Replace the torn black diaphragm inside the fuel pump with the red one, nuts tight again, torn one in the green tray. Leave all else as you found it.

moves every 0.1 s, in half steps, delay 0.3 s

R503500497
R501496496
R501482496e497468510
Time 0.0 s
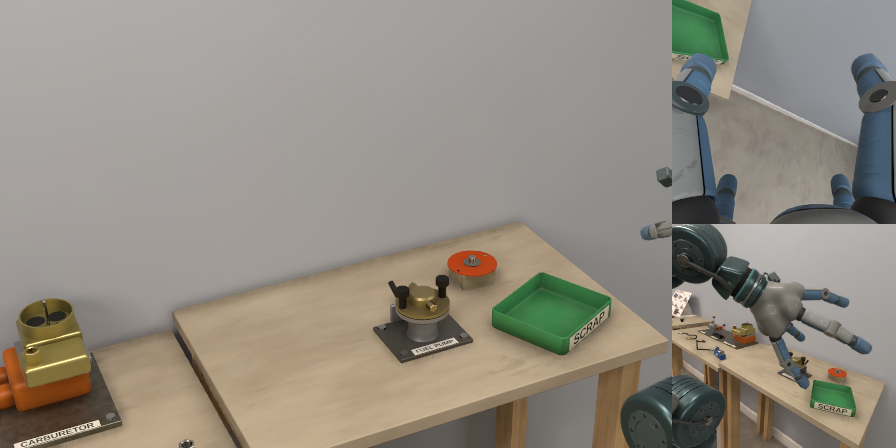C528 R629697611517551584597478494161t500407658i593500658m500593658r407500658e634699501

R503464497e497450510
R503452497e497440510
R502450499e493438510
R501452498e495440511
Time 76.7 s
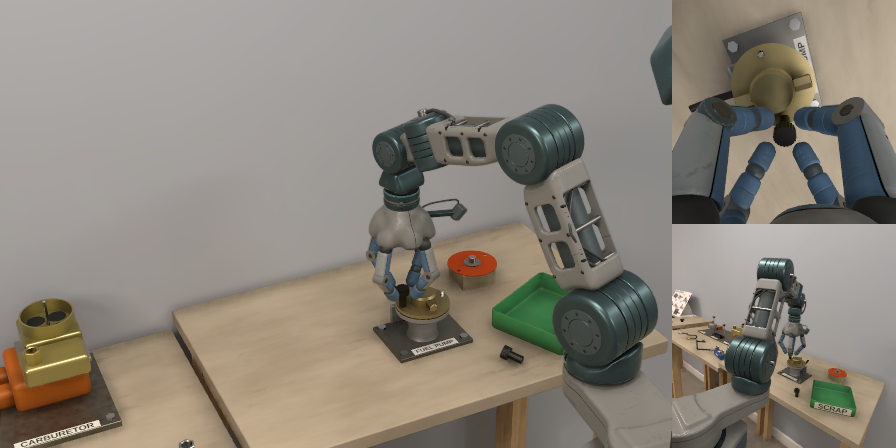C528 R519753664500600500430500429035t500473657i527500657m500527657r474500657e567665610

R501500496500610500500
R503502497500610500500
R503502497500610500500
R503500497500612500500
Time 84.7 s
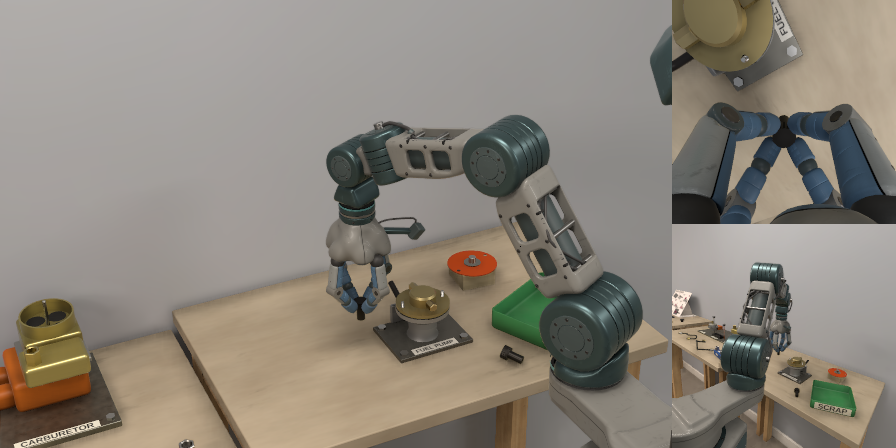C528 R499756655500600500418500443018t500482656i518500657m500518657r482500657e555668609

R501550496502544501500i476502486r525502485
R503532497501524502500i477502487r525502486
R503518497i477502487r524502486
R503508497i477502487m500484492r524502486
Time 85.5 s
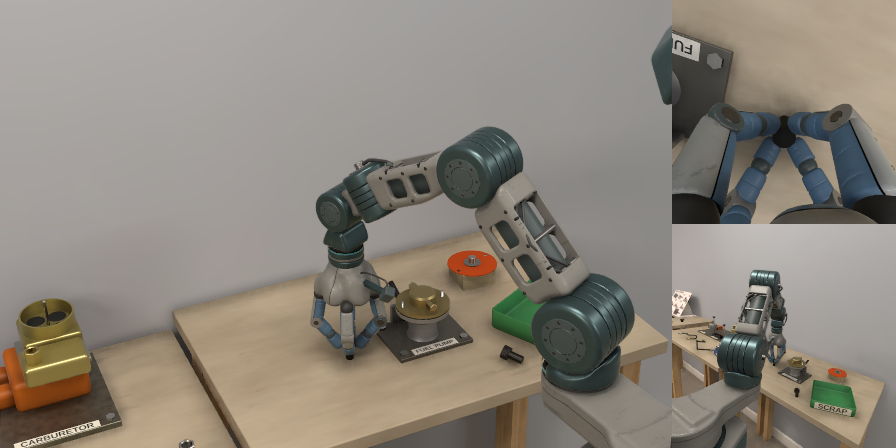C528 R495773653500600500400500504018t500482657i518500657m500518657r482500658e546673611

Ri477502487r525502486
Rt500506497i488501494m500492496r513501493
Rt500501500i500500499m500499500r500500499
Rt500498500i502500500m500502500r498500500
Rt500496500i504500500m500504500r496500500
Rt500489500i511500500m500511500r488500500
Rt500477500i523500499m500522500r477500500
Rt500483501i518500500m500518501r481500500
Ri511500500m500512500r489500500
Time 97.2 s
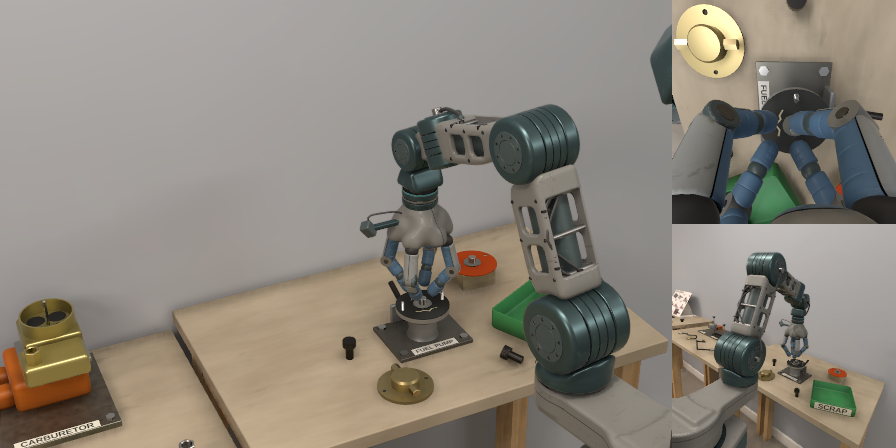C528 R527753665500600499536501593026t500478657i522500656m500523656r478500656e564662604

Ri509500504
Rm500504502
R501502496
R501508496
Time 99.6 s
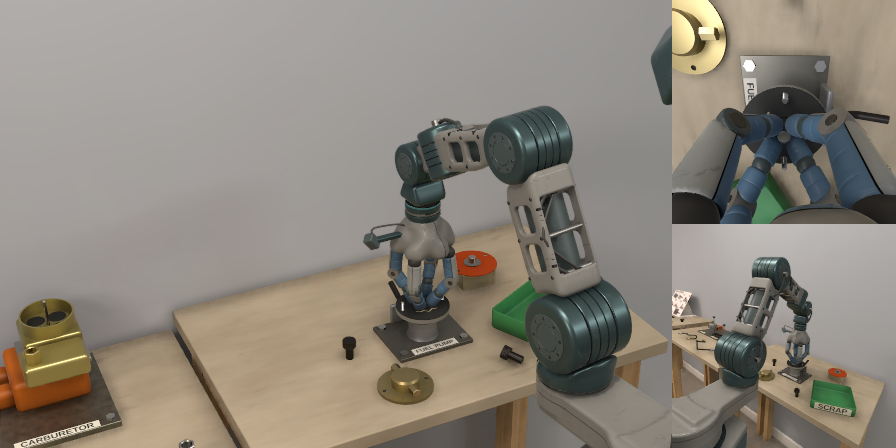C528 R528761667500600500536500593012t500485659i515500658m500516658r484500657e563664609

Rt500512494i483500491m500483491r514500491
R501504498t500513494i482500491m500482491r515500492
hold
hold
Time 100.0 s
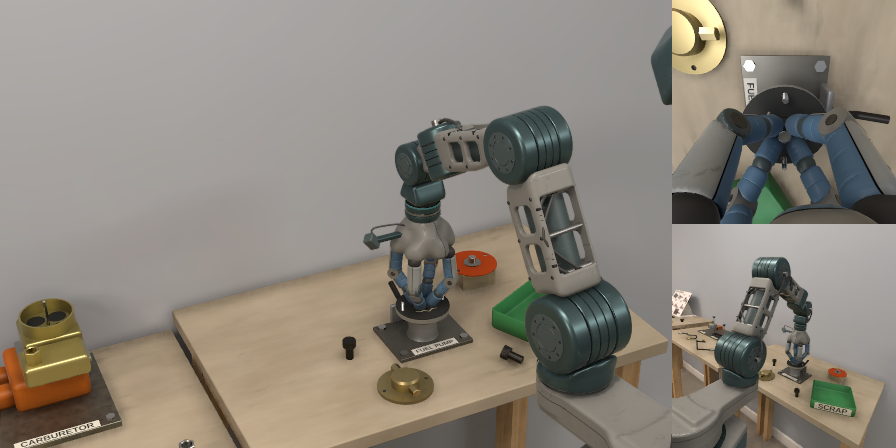C528 R528761667500600500536500593012t500485658i515500658m500516658r484500657e563664609

Rr515500492
hold
hold
R501502498
R501498498
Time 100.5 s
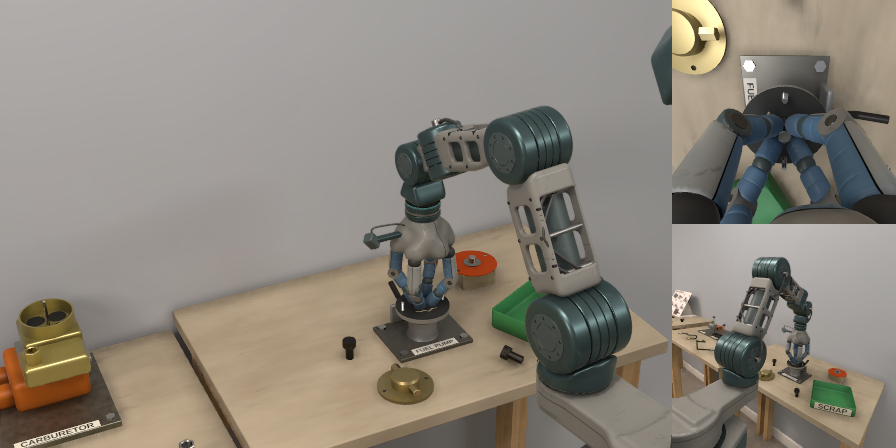C528 R528761667500600500536500593012t500486659i515500658m500516658r484500657e563664609

R501492496
R501484496
R503480497
R502478499
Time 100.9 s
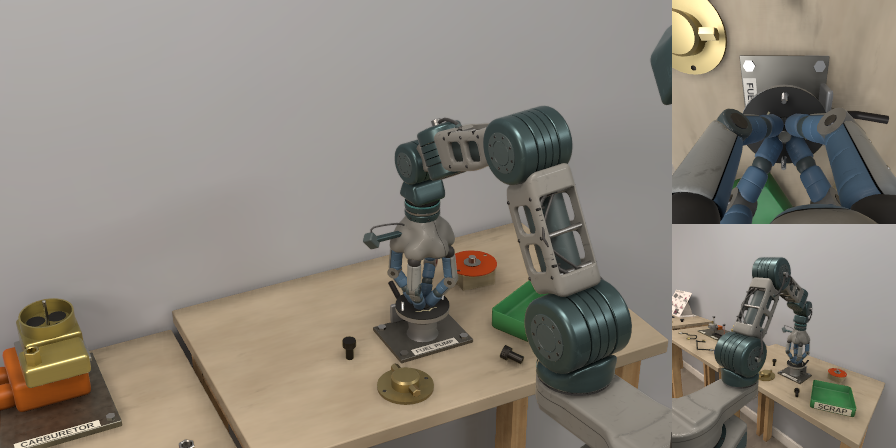C528 R528761667500600500536500593012t500486659i515500658m500516658r484500657e563664609

R502472499
R501466498
R501462496
R501462496
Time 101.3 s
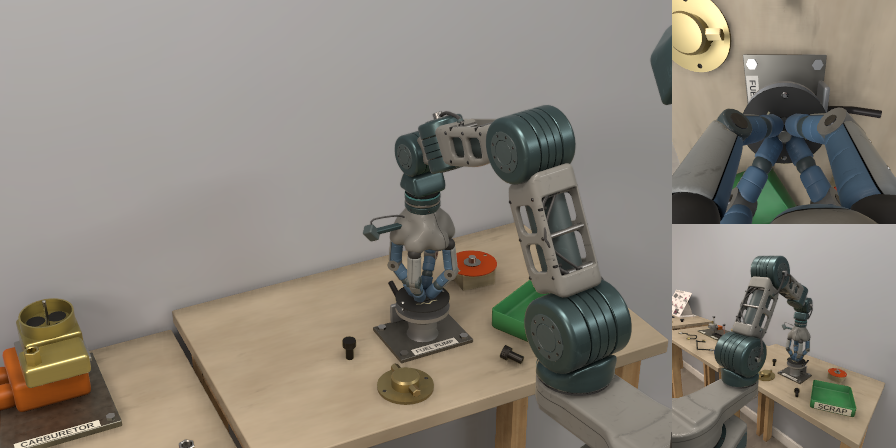C528 R528756667500600500536500593012t500486659i515500659m500516658r484500657e563663607

R501470496
R503482497
R502492499
R501496498
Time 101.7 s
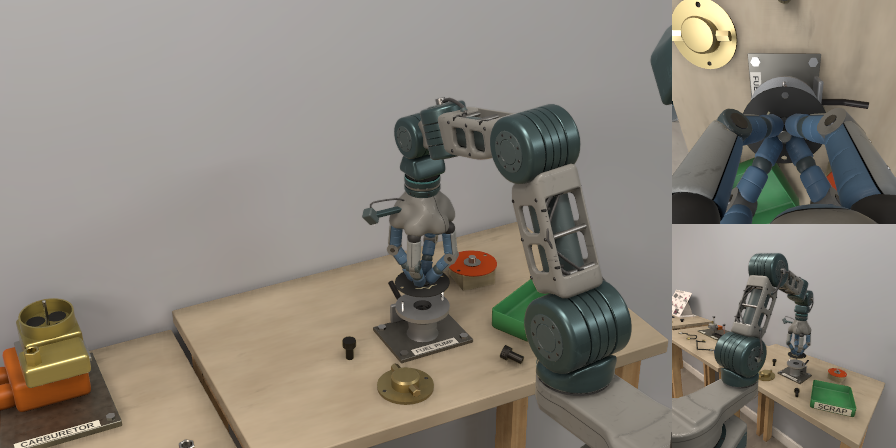C528 R527748667500600500536500593012t500486659i515500659m500516658r484500657e565662605

hold
hold
hold
R517502499503500497500
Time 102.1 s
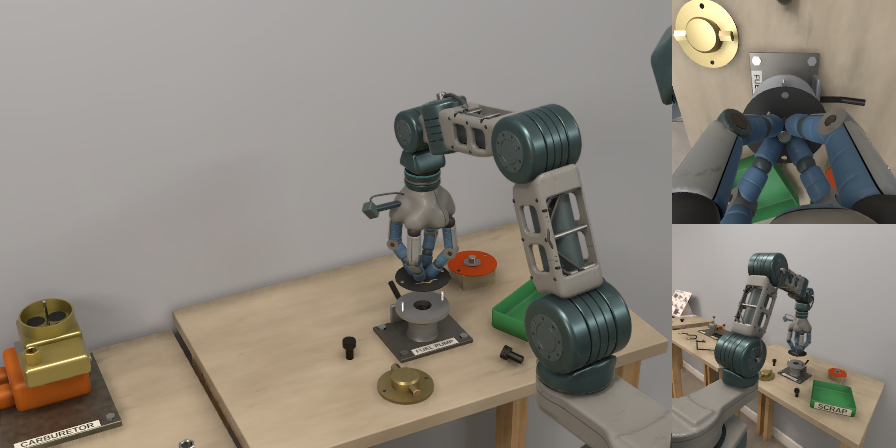C528 R527747667500600500536500593012t500486659i515500659m500516658r484500657e565662605

R535502502507498496500
R562500503513494491500
R586500506516492488500
R600500508519490485500
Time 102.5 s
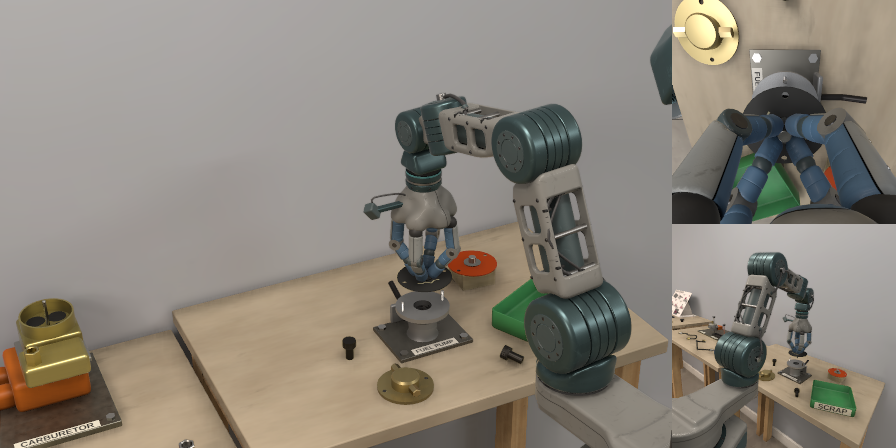C528 R529747667501600501536499593012t500486659i515500659m500516658r484500657e565662604

R605502509519490483500
R608508508519490483500
R608514508520492481500
R608520508520492481500e526498495
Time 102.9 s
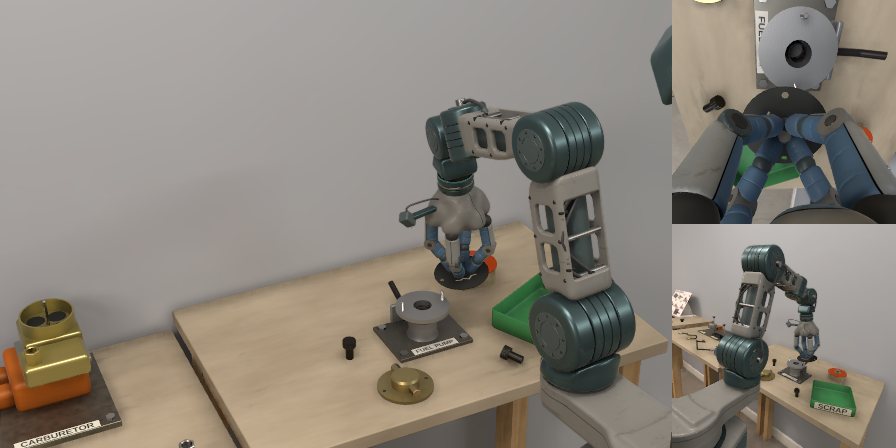C528 R547747670509599513530485594012t500486659i515500658m500516658r484500657e571659598

R604526507520490481500
R600530508519492483500
R588536506517492484500
R563548504515494485500
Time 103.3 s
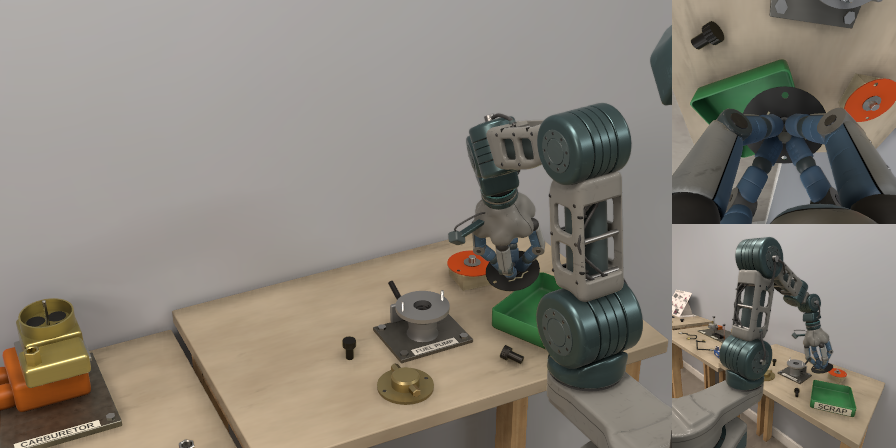C528 R569750673520594528520468593012t500486659i515500658m500516658r484500657e579657592

R542560499513498489500
R520566497510500493500
R505564495505500495500
R499550498
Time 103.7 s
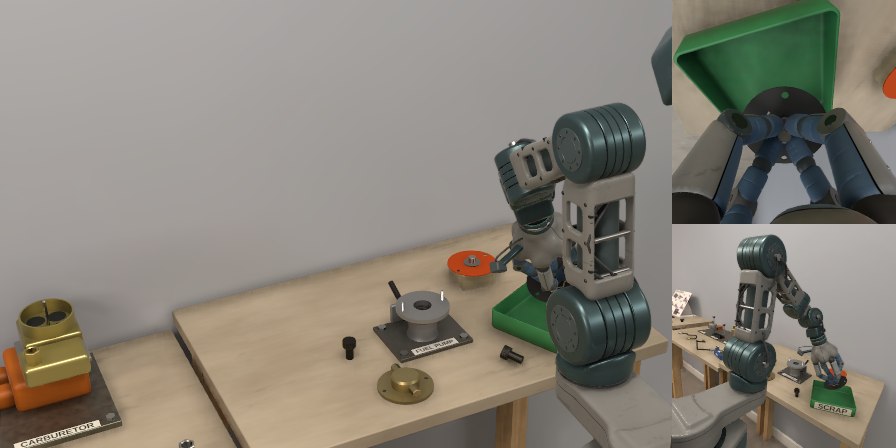C528 R586758675528587540511456589012t500486659i515500658m500516658r484500657e583657592

R499534496502500501500
R501518496502500501500
R501510496
hold
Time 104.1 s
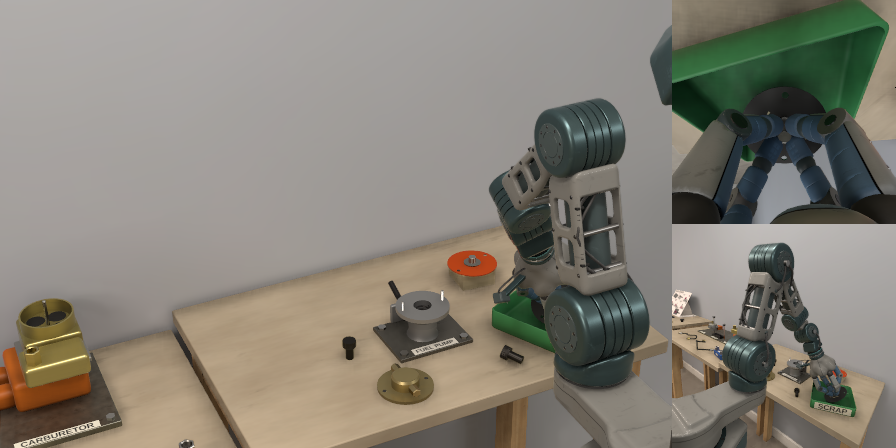C528 R587770675531585543510453587012t500486659i515500658m500516658r484500657e579659601

R501502498
hold
hold
Rt500511494i484500491m500484492r513500493
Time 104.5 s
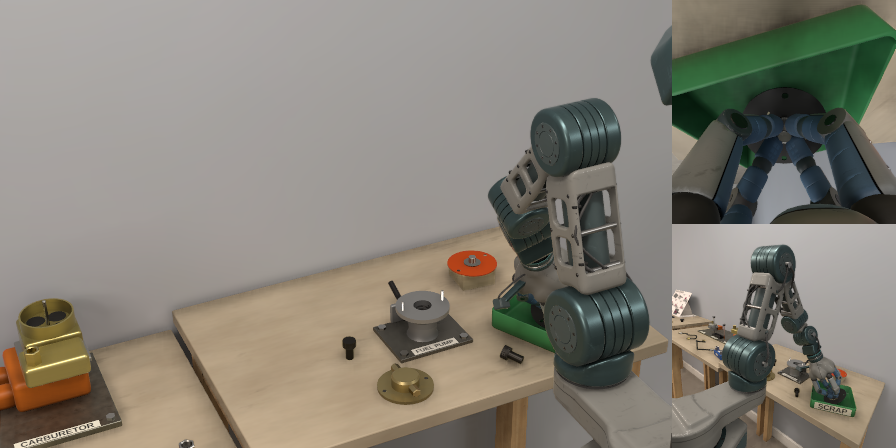C528 R587772675531585543510452587012t500486659i515500658m500516658r484500657e578659603

Rt500503496i493500495m500493495r505500496
Rt500495498i503500498m500503498r496500499
Rt500492499i507500499m500506499r493500500
Rt500491501i508500500m500507500r492500501
Rt500495501i506500501m500505501r495500501
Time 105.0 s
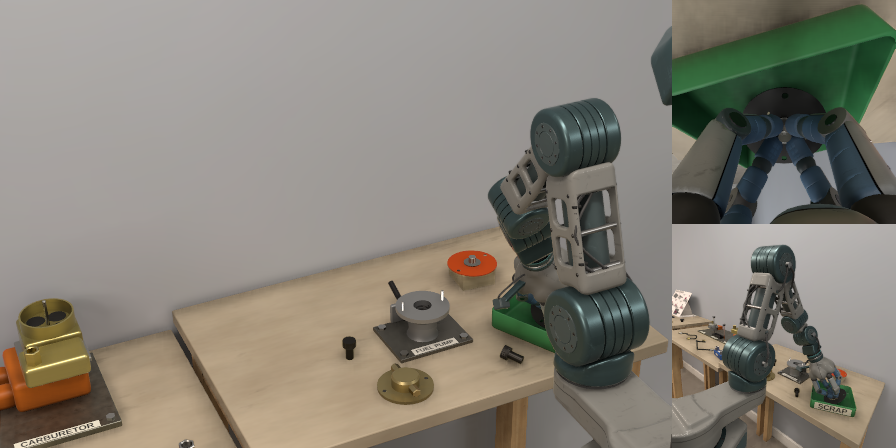C528 R587772675531585543510452587013t500485657i515500658m500516658r484500657e578659603

hold
hold
Rt500501500
R501500496
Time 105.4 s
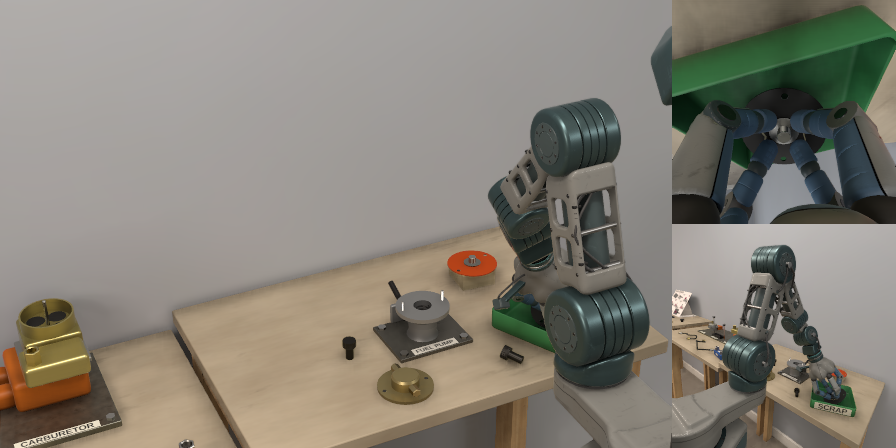C528 R587772675531585543510452587027t500477657i522500657m500522657r477500657e578659603

R499494496
R496488491
R491478487
R488468484
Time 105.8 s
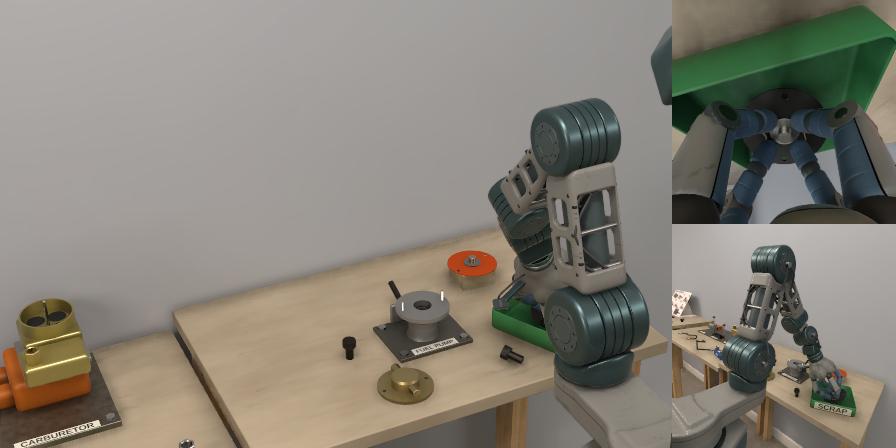C528 R587772675530585543510452587026t500478657i523500658m500523657r477500657e578659603

R481462495495498503500
R471462515486496506500
R461466541478492510500
R453472563473490515500
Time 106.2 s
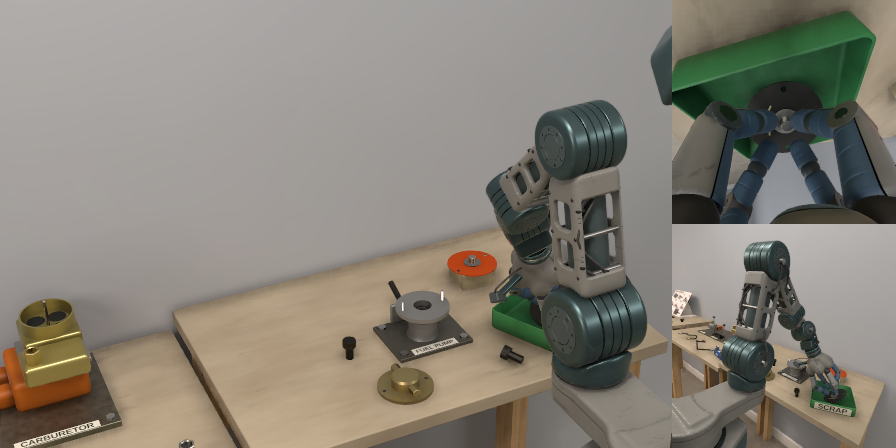C528 R585766673530585543510452587026t500478657i523500658m500523657r477500657e579658598

R449478577470490516500
R447486585470490516500
R444494586473488515500
R441498589475488516500
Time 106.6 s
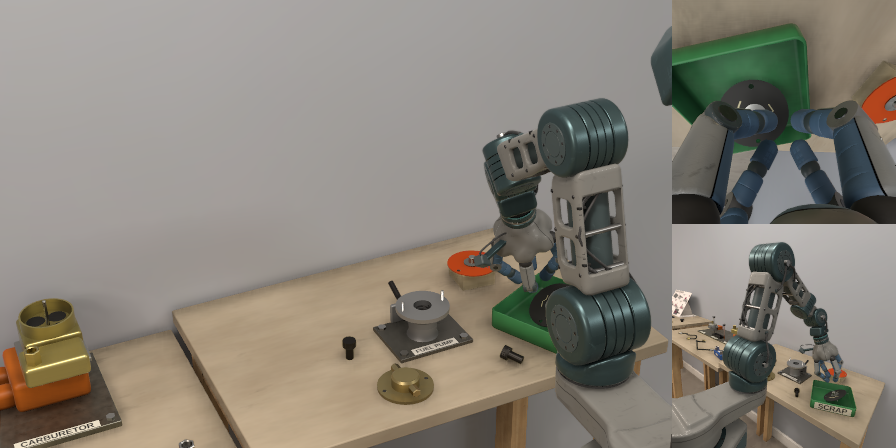C528 R576759682521593530508468594026t500478657i523500658m500523657r477500657e580659601

R445502584479490515500
R451504576484492514500
R457504563486494513500
R468504545489496509500
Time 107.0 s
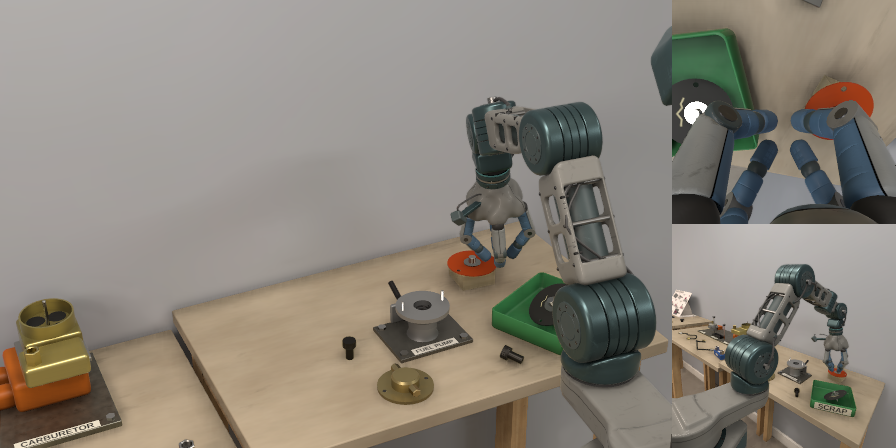C528 R563758700509599511503489599026t500478657i523500658m500523657r477500657e577668622

R482504526494498507500
R493500509
R501500498501500502500
R502500494
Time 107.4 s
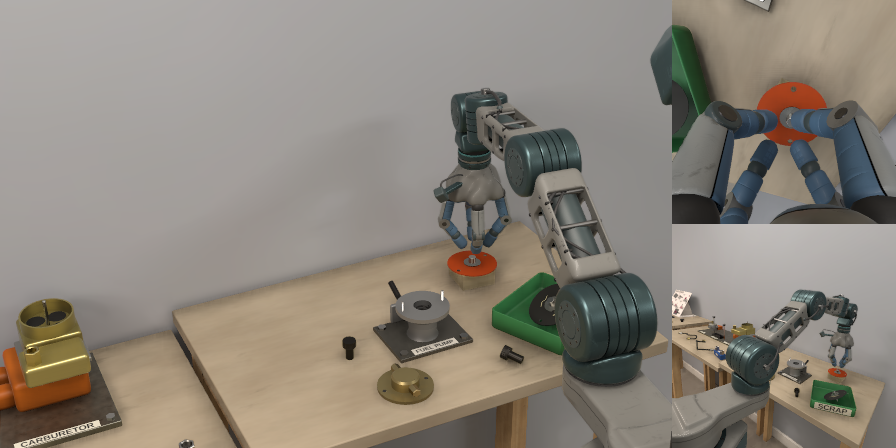C528 R555759712502600500499500600026t500478657i523500658m500523657r477500657e574686639

hold
hold
hold
hold
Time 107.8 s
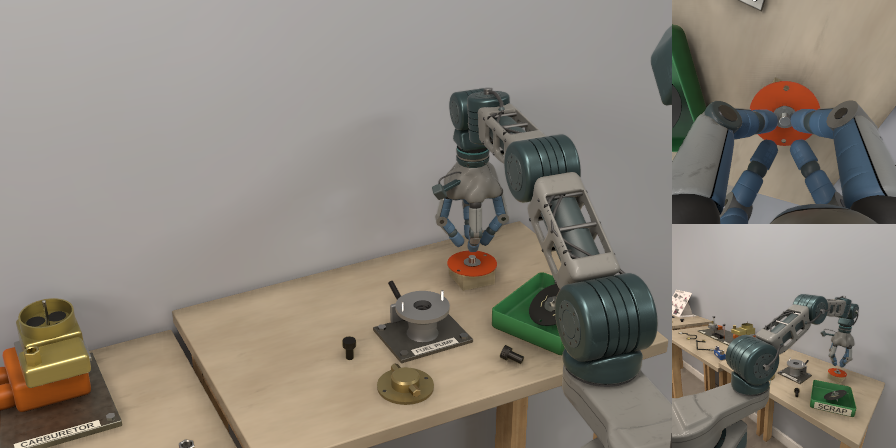C528 R554759713501600500499501600026t500478657i523500658m500523657r477500657e574690642

R502502494
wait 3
R502508492
R504518495500502500500
R505530495500504500500
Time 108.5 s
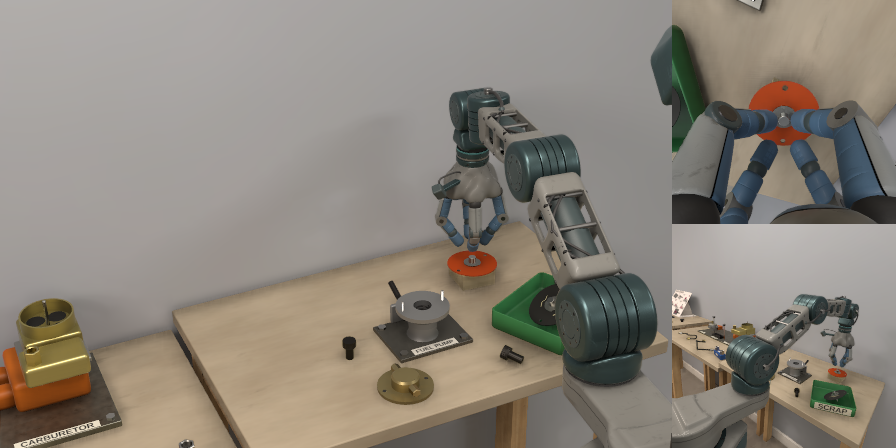C528 R554759714501600500499500600026t500478657i523500658m500523657r477500657e574690642

R505536495500506500500
R504534495
R502530494
R502522494
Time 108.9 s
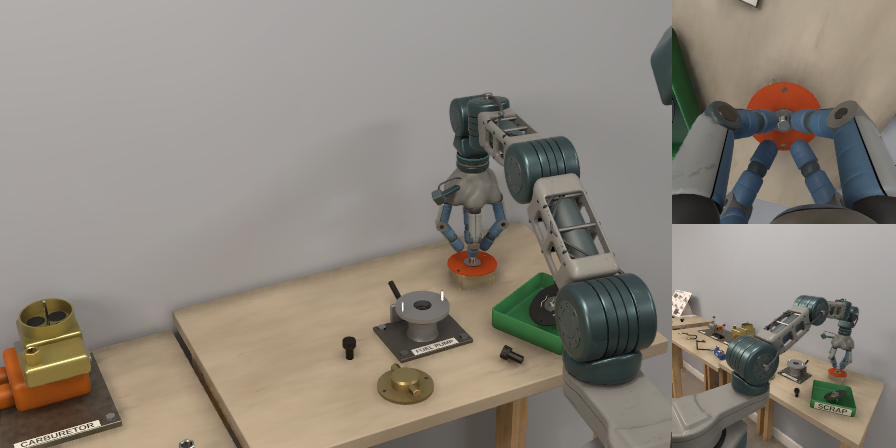C528 R554763714501600499501501600026t500478657i523500658m500523657r477500657e574691642

R502514492
hold
hold
hold
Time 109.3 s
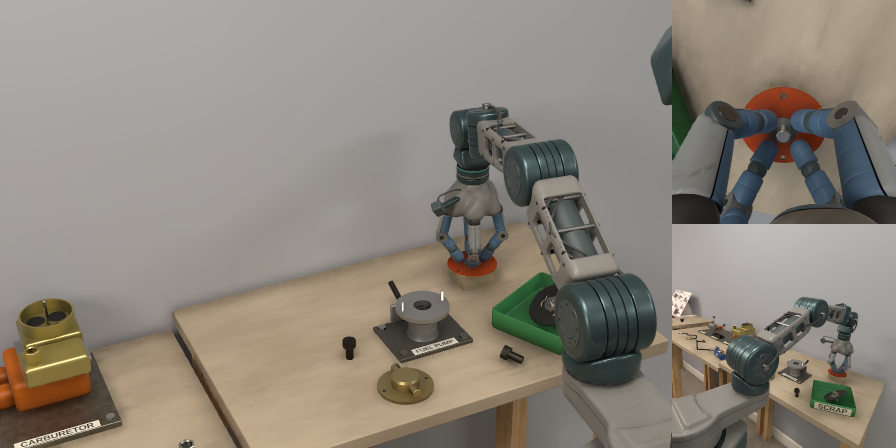C528 R554769714501600499502501600026t500478657i523500658m500523657r477500657e574692643

Rt500505500i495500500m500495500r505500500
hold
Rt500505500i495500500m500495500r505500500
Rt500505500i495500500m500495500r505500500
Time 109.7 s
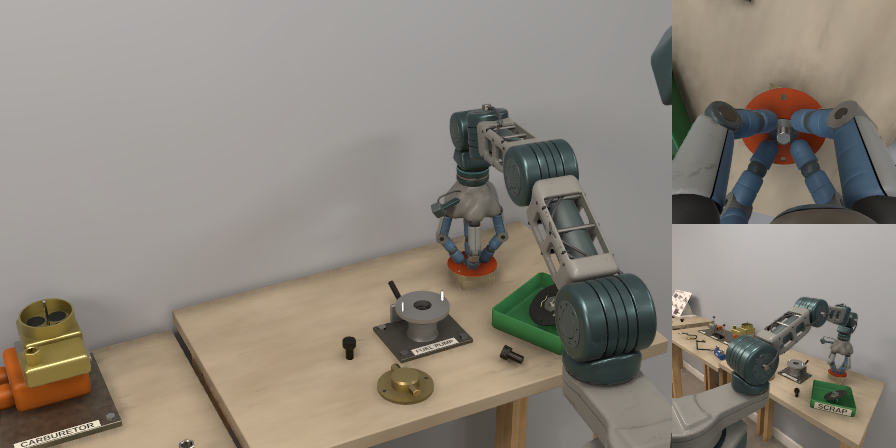C528 R554769714501600499502501600026t500478657i523500658m500523657r477500657e574692643

Rt500505500i495500500m500495500r505500500
Rt500505500i495500500m500495500r505500500
Rt500501500i494500500m500499500r501500500
Rt500503499i498500499m500497499r503500499
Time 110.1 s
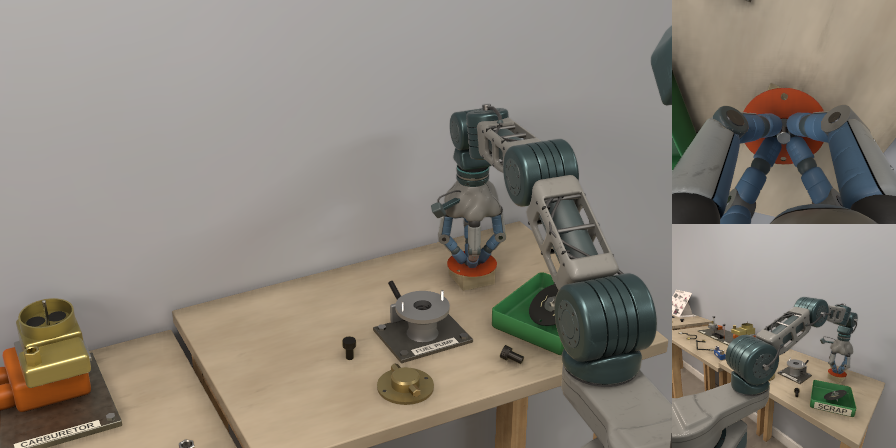C528 R554769714501600499502501600013t500485658i517500658m500517658r483500658e574692643

Rt500506497i492500496m500491496r509500496
Rt500510494i487500492m500486492r515500492
Rt500511494i485500491m500484491r516500491
Rm500483491r517500491
hold
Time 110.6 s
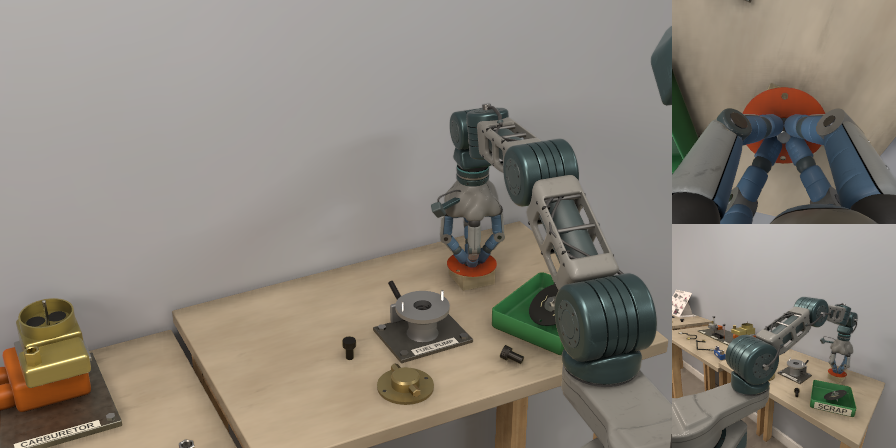C528 R554769714501600500502500600012t500485658i514500658m500516658r484500658e574692643

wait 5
R504498495
R504490495
R502478492
R501466490500502500500
R493460479500504500500
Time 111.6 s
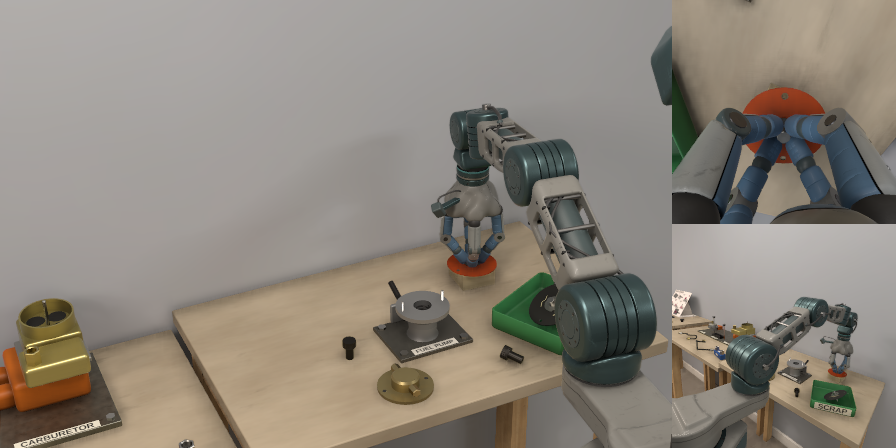C528 R554769714501600499502501600012t500485658i514500658m500516658r484500658e574692643

R485458466502506501500
R470458444502510501500
R459456424500514500500
R452458412500516500500
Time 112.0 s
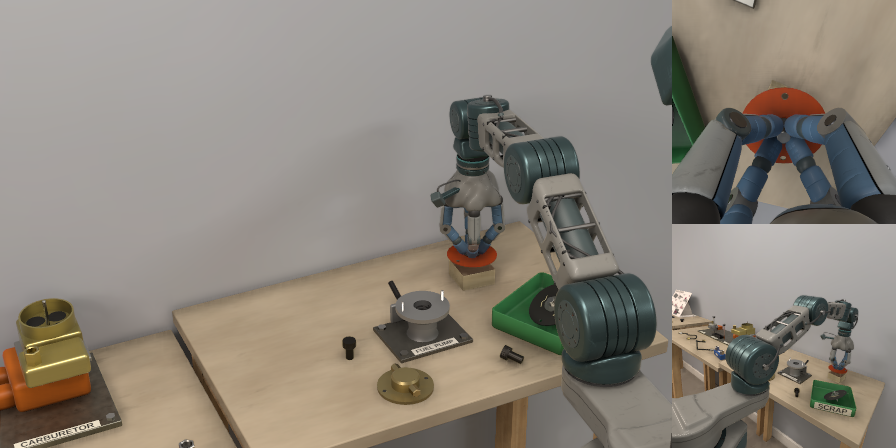C528 R554762713501600499504501600012t500485658i514500658m500516658r484500658e574690642

R450460407500518500500
R450464405498520499500
R450470407498522499500
R451482409498522499500
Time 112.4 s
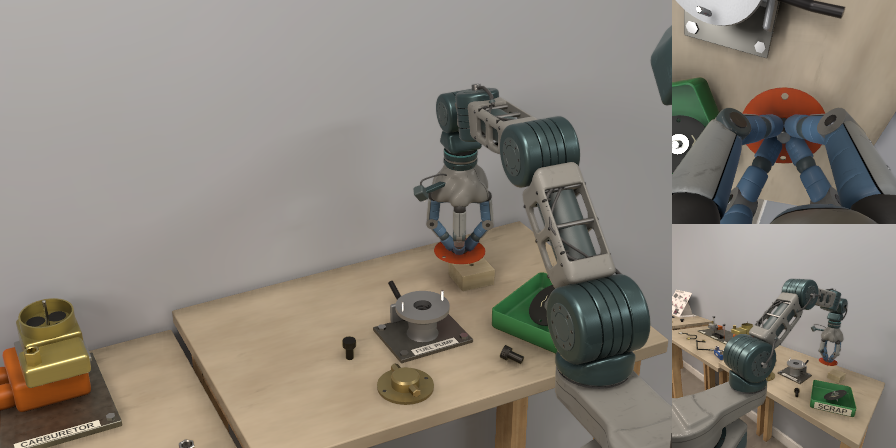C528 R546754700500600501513499599012t500485658i514500658m500516658r484500658e571676630

R454490414499520502500e480482459
R459502424499516502500e484488470
R468512437498510499500
R479528457498506499500
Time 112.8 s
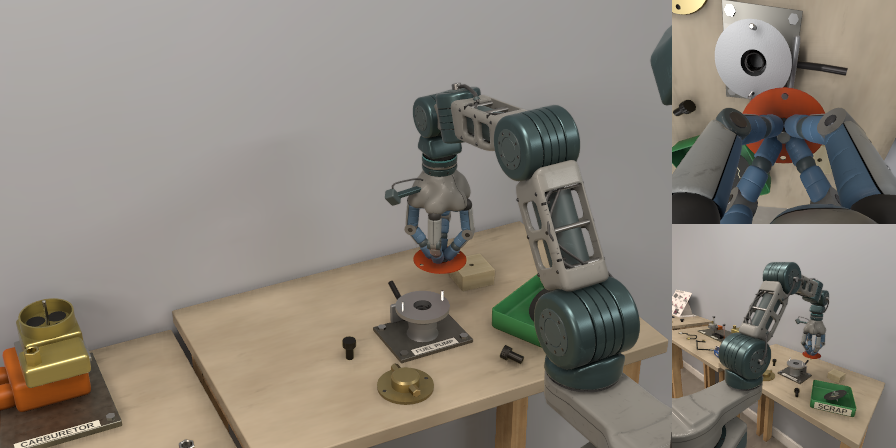C528 R535747681500600500528499596012t500485658i514500658m500516658r484500658e567666614

R490536478
R498532491
R503524497
R501512496
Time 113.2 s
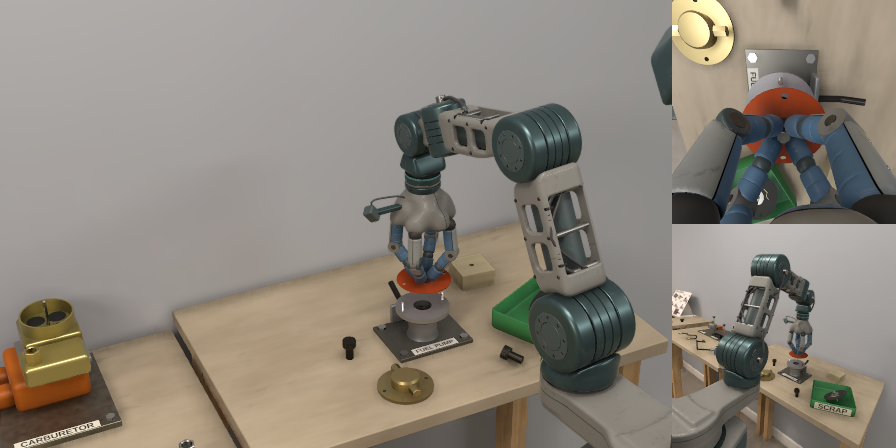C528 R527750668500600500536500593012t500485658i514500658m500516658r484500658e565663607

hold
hold
hold
hold
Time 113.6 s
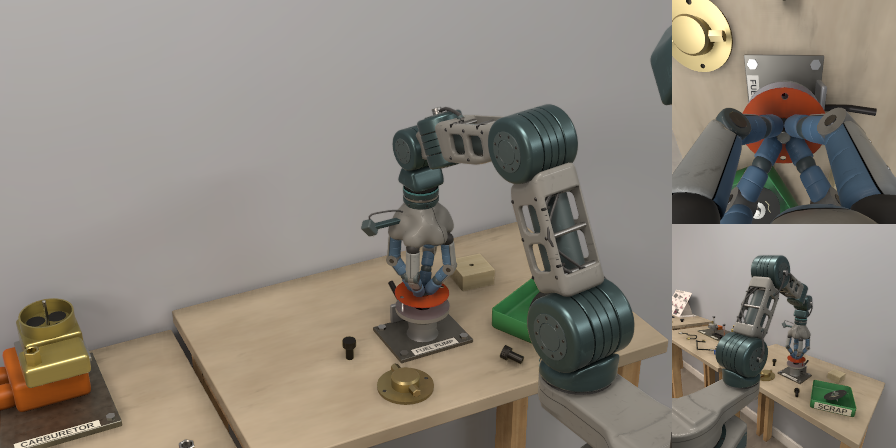C528 R527755667500600500536500593012t500485658i514500658m500516658r484500658e564663607

R503502497
R503504497
R502506499500498500500
R502508499500496500500
R503510497
R503512497
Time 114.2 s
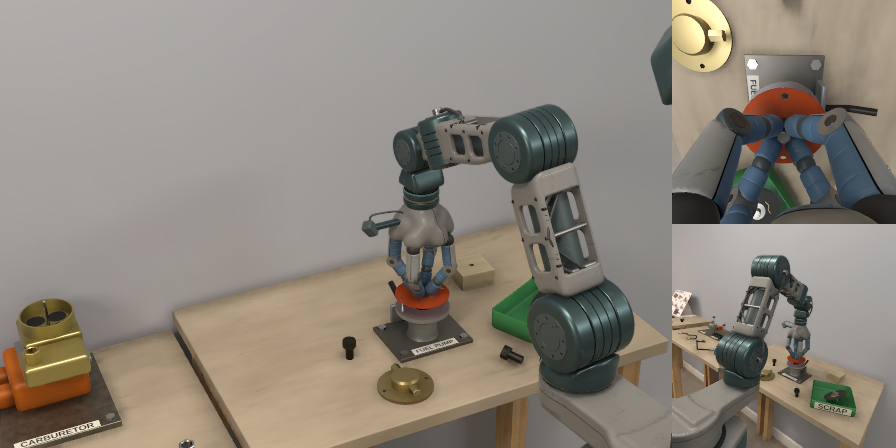C528 R527755667500600500536500593012t500485658i514500658m500516658r484500658e564663607

R501512496
R501510498
R501508496
hold
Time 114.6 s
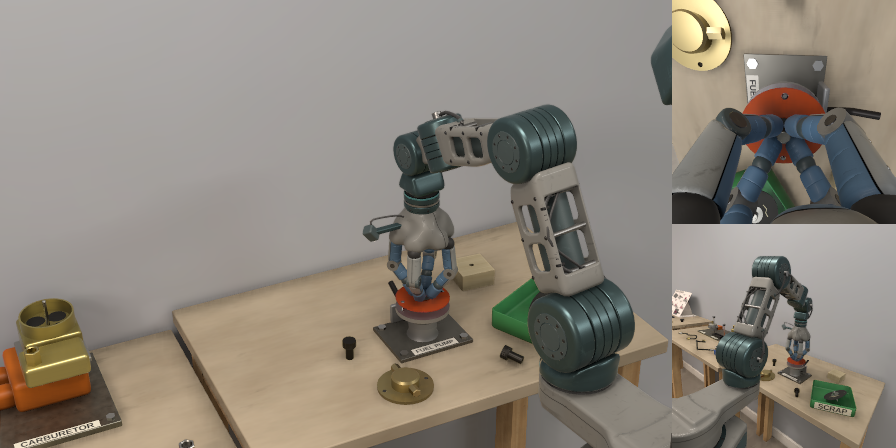C528 R527757667500600500534500594012t500485658i514500658m500516658r484500658e564664608

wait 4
R503502497
hold
hold
hold
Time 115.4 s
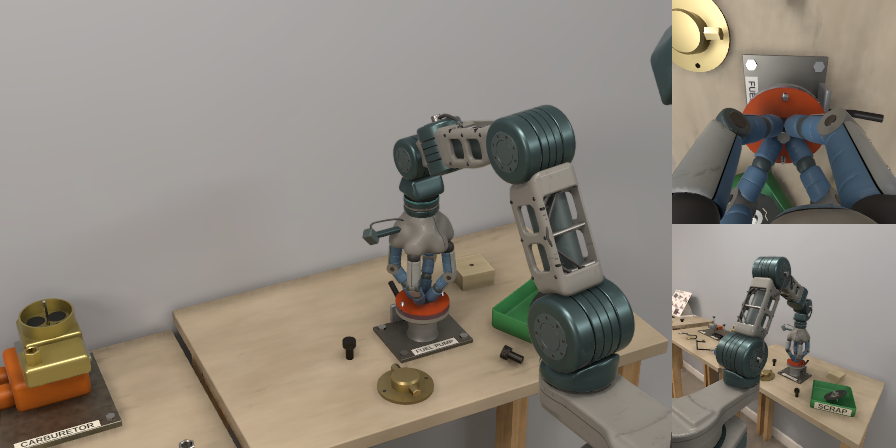C528 R527759667500600500535500594012t500485658i514500658m500516658r484500658e564664609

R503502497
R503506497
R501510496
R501512498
R501510498
R503506497
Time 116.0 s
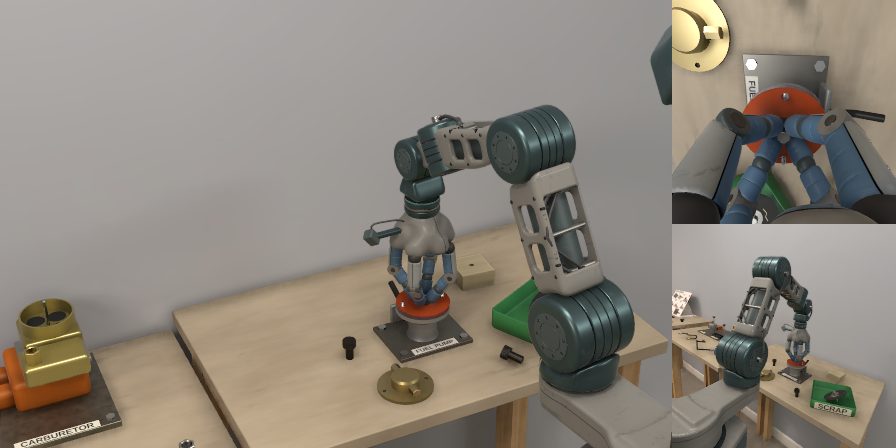C528 R528759667500600500535500594012t500485658i514500658m500516658r484500658e564664609

R503504497
hold
hold
Rt500509495i488500492m500486492r514500492
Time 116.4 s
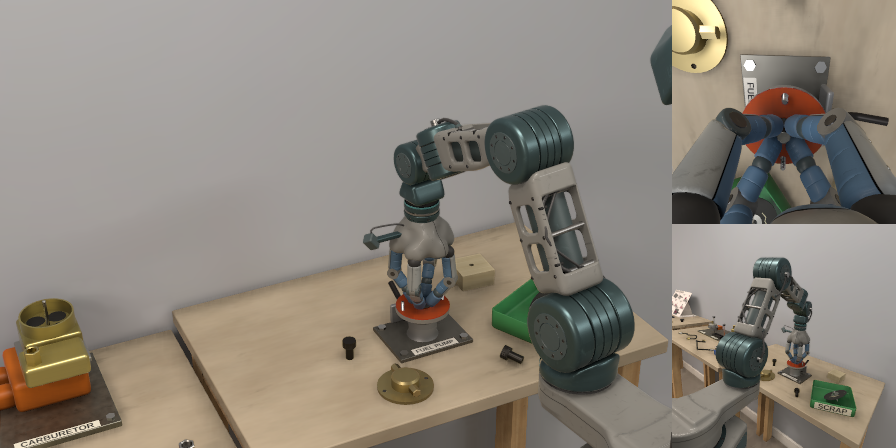C528 R528761667500600500535500594012t500485658i514500658m500516658r484500658e563664609

Rt500495498i503500497m500501497r499500497
Rt500481499i520500499m500518499r482500499
Rt500475500i526500501m500524500r476500500
Rt500479501i523500502m500523501r478500501
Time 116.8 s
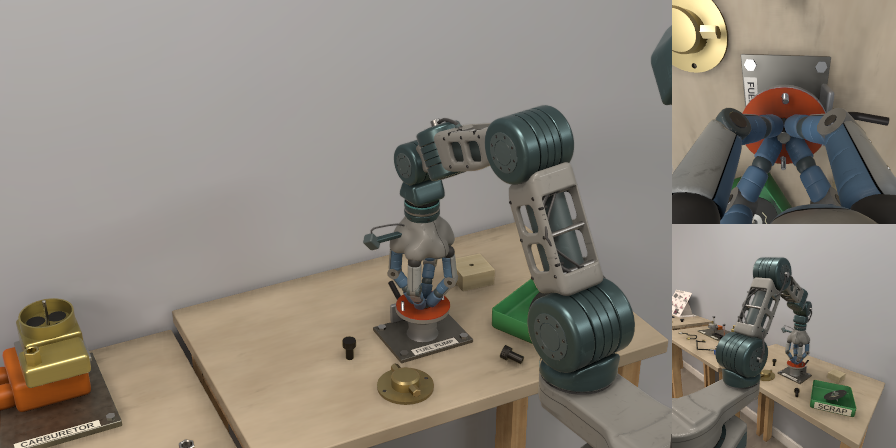C528 R528761667500600500535500594012t500485658i515500658m500516658r484500658e563664609

Rm500515500
Ri506500500m500507500
Rm500501500
R501500496i503500500
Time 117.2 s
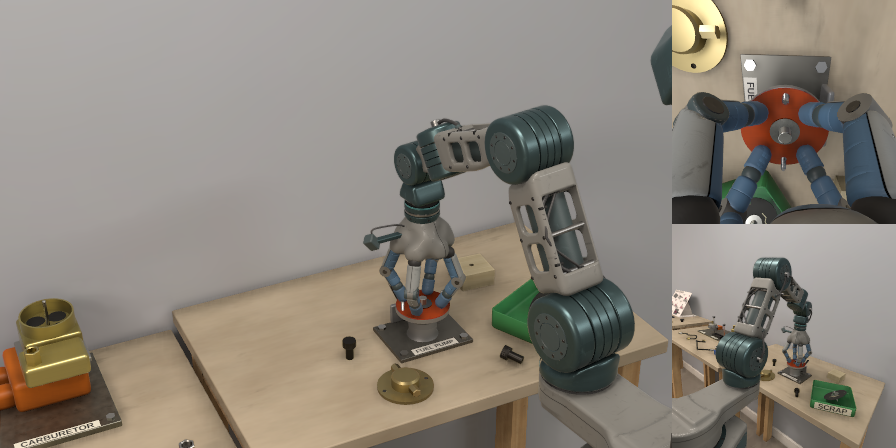C528 R528761667500600500535500594054t500463657i536500657m500536657r464500658e563664609

hold
R501494496i501500500
R501486498i499500500
R500478492
R496474478
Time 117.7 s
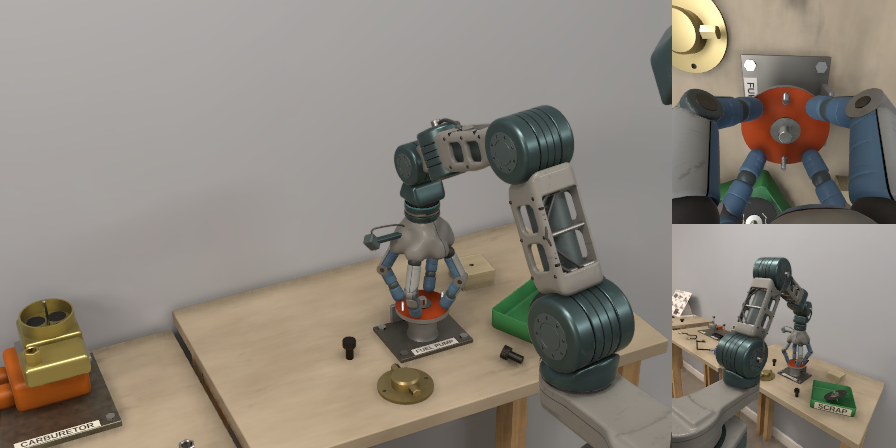C528 R528761667500600500535500594063t500459657i542500658m500541657r459500658e563664609

R490476456i499500500
R482484431
R478494410
R474504401
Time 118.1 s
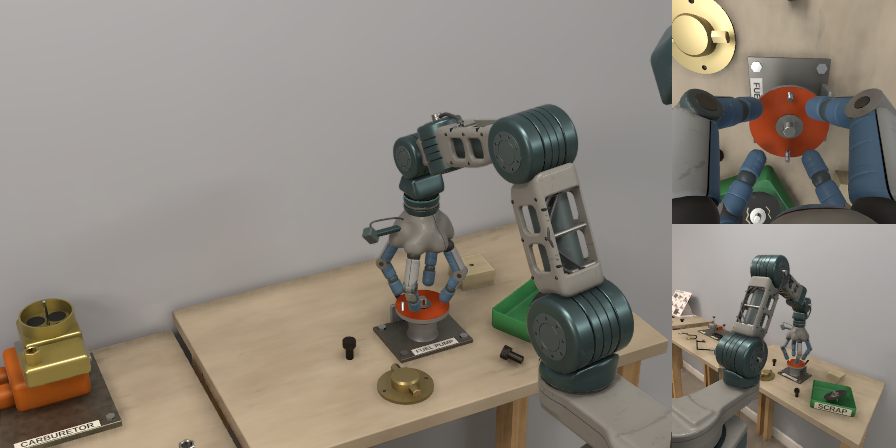C528 R527756665500600500535500594063t500459657i541500657m500541657r459500658e564663607

R474516401
R476528404500502500500
R479536419500504500500
R486544440
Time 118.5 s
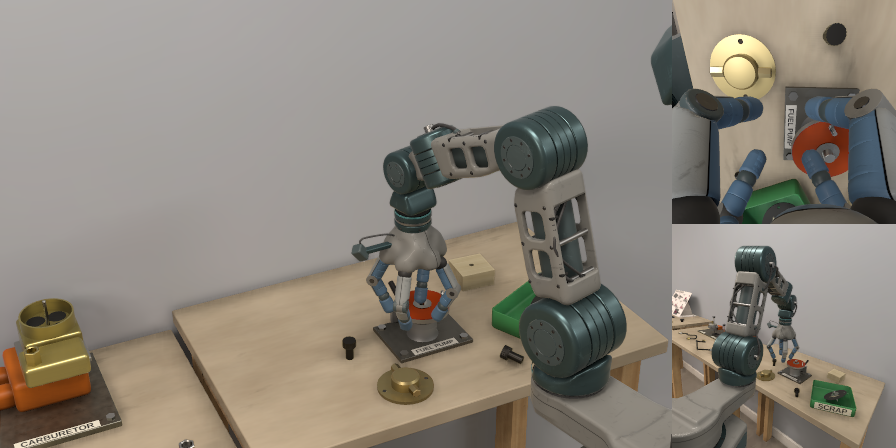C528 R522756647500600500534500594063t500459657i541500657m500541657r459500658e565659595

R492544462
R499536481
R500522492
hold
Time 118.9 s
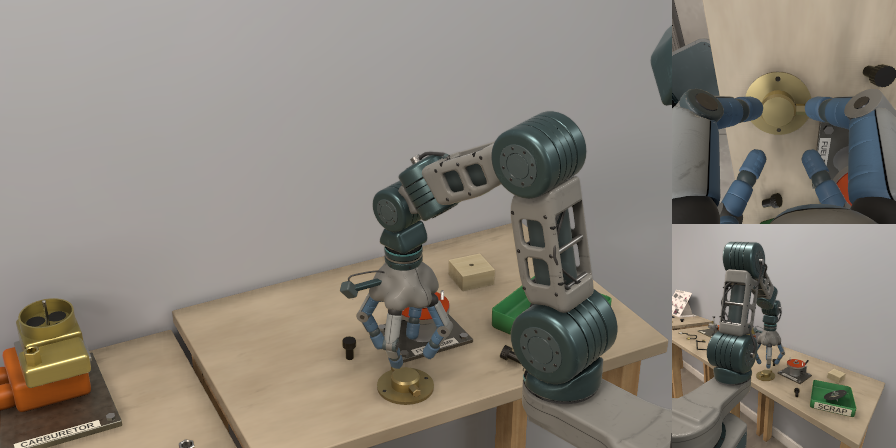C528 R518764632500600500536499593063t500459657i541500657m500541657r459500658e563658587

hold
R502500499
hold
hold
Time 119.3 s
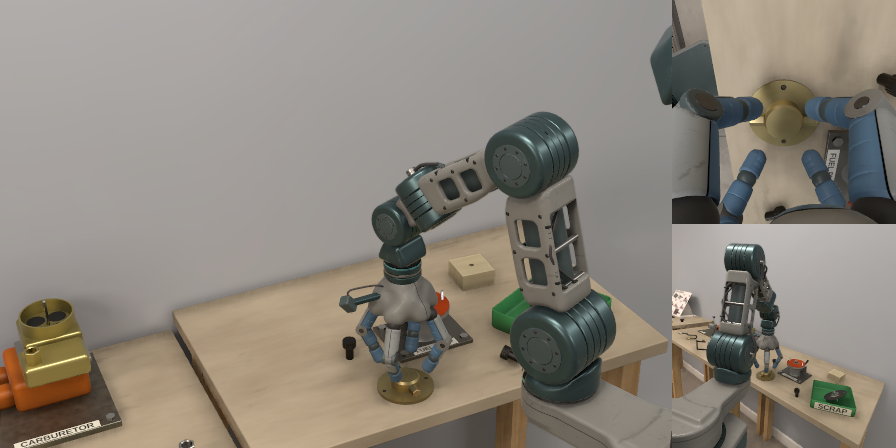C528 R517768631500600500536500593063t500459657i541500657m500541657r459500658e561658588

hold
R503508497
R503516497
R503526497
R503532497
R503532497
R501526498
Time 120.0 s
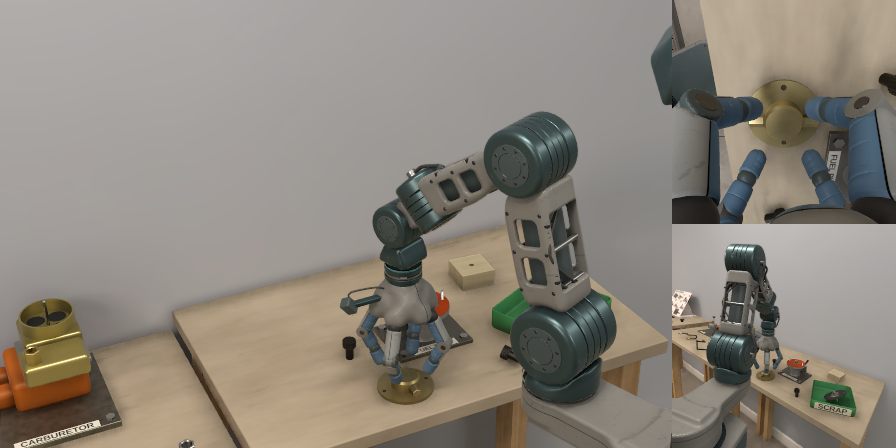C528 R518769631500600500536500593063t500459657i541500657m500541657r459500658e560659589

R501518498
R503510497
R503504497
hold
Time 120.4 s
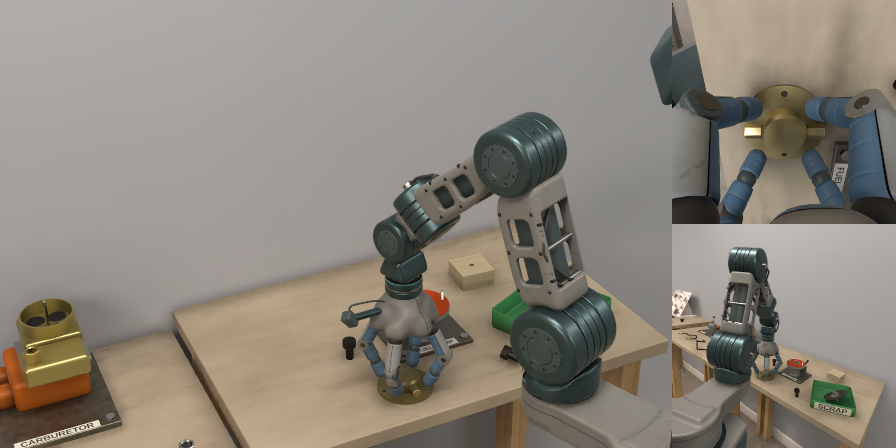C528 R518775631500600500536500593063t500459657i541500657m500541657r459500658e557660592

hold
Rt500505500i495500500m500495500r505500500
hold
Rt500505500i495500500m500495500r505500500
Rt500505500i495500500m500495500r505500500
Rt500505500i495500500m500495500r505500500
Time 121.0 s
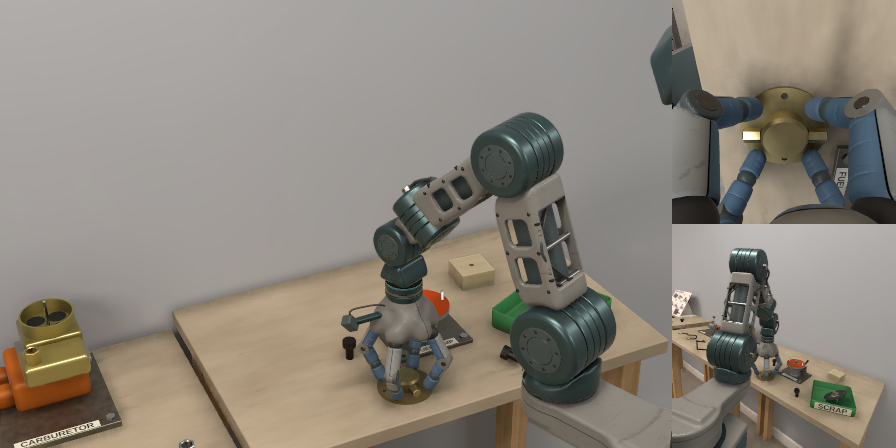C528 R518777631500600500536500593061t500460657i540500657m500540657r460500658e557660592

Rt500505500i495500500m500495500r505500500
Rt500505500i495500500m500495500r505500500
Rt500505500i495500500m500501500r502500500
Rt500503499i495500498m500495498r505500498
